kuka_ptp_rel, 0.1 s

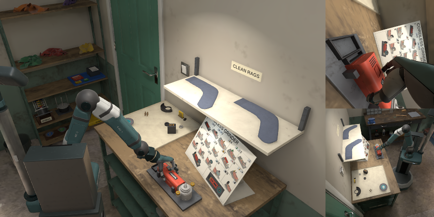R joints 90 16 134 -16 -41, 50 -484 61, -39 -26 -88, 52 -85 2, 45, tips 15 6 124, 15 88 126, 6 43 69. Torso joints 577. Base. Camera -986 -396 1139, 84 -5 -54, -7 -100 -2

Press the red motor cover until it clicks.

PTP_REL {A1 0.01, A2 -0.45, A3 -0.02, A4 0.46, A5 -0.01}
GRIP(44.5)
SET_thumb({thumb_x -0.1, thumb_y 2.0, thumb_z 0.0})
SET_middle({middle_x 0.0, middle_y -0.7, middle_z 1.3})
